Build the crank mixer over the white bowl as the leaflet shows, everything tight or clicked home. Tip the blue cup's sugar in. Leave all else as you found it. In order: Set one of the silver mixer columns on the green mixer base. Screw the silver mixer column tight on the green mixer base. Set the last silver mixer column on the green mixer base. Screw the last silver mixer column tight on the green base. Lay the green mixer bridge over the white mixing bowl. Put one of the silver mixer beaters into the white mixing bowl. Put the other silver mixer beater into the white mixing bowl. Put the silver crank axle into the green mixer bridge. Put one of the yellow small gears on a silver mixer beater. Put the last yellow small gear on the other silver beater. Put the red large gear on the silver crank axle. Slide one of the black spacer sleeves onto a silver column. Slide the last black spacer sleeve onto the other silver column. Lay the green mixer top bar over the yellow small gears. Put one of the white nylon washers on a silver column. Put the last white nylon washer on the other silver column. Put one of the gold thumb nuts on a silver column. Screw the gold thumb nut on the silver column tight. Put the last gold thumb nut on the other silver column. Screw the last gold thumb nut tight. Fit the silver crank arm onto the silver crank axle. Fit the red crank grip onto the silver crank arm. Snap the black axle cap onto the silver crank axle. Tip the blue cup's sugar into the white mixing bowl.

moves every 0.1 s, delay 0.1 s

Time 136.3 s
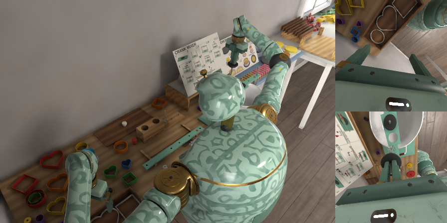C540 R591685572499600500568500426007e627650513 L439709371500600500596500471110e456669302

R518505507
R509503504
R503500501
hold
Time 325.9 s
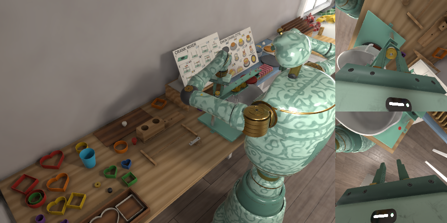C540 R671709592500600500503500600031e737675570 L569718546500600500412500547027e526679490

L500499500500553500500
L500499500500554501500
L500499500500554501500e500488500
L500499500500554500500
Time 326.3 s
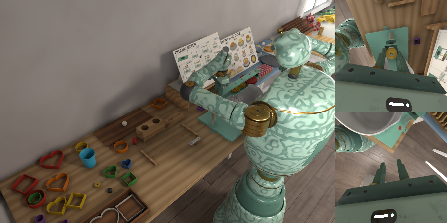C540 R671709592500600500503500600031e737675570 L569718546500600500474500597027e525673490

L500499500500554500500
L500499501500554500500
L500499501500554500500
L500499501501554500500
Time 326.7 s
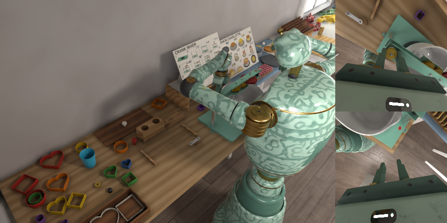C540 R671709592500600500503500600031e737675570 L569718546500600499544500590027e525668489

L500499501501553500500
L500499502501553500500
L500499502501554500500
L501499502501554500500e501494500
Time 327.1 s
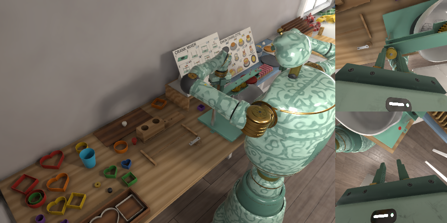C540 R671709592500600500503500600031e737675570 L569718546500600499598500518027e525662489

L501499502500554500500
L501499502500554500500
L502499502501554499500
L502499502501555499500
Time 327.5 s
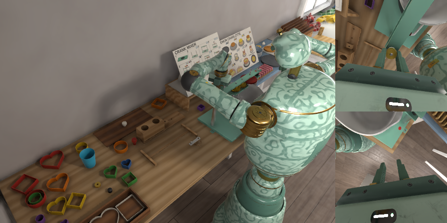C540 R671709592500600500503500600031e736675570 L569718546500600499580500440027e526658488

L502499501500555500500
L502499501500555500500
L502499500500555499500
L500499500500556499500
